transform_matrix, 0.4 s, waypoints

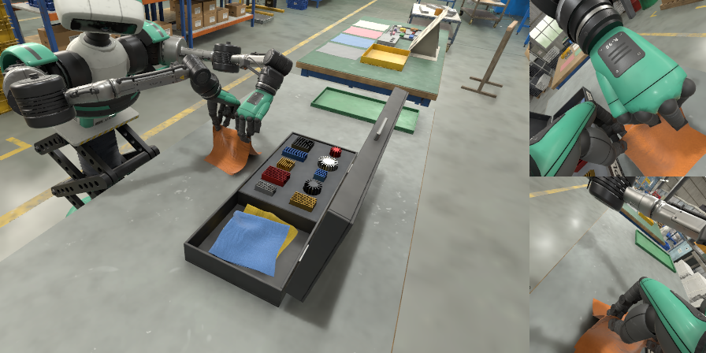R 528 53 102, 0 0 -100, 12 99 0, 0, tips 14 34 125, 25 47 125, 6 50 126, -10 43 56, -22 42 51. L 627 38 102, 0 0 -100, 12 99 0, 0, tips 15 -37 124, 25 -52 126, 5 -50 125, -10 -43 56, -22 -42 51. Base. Camera 1052 -680 588, -35 72 -60, 87 49 8
right matrix: -0.992 0.125 0.001 0.528 0.125 0.992 -0.001 0.053 -0.001 -0.001 -1.000 0.102; gripper: 0.000; thumb: 0.014 0.034 0.125; index: 0.025 0.047 0.125; middle: 0.006 0.050 0.126; ring: -0.010 0.043 0.056; little: -0.022 0.042 0.051
left matrix: -0.993 0.121 0.001 0.627 0.121 0.993 0.004 0.038 -0.001 0.005 -1.000 0.102; gripper: 0.000; thumb: 0.015 -0.037 0.124; index: 0.025 -0.052 0.126; middle: 0.005 -0.050 0.125; ring: -0.010 -0.043 0.056; little: -0.022 -0.042 0.051
base: 0.000 0.000 0.000

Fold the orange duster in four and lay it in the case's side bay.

right matrix: -0.995 0.096 0.000 0.532 0.096 0.995 0.003 0.047 0.000 0.003 -1.000 0.142; thumb: 0.019 0.070 0.107; index: 0.018 0.032 0.118; middle: 0.004 0.032 0.115; ring: -0.010 0.043 0.055; little: -0.021 0.042 0.051
left matrix: -0.996 0.094 0.001 0.632 0.094 0.995 0.014 0.036 0.000 0.014 -1.000 0.142; thumb: 0.020 -0.071 0.107; index: 0.019 -0.036 0.118; middle: 0.005 -0.034 0.115; ring: -0.011 -0.044 0.055
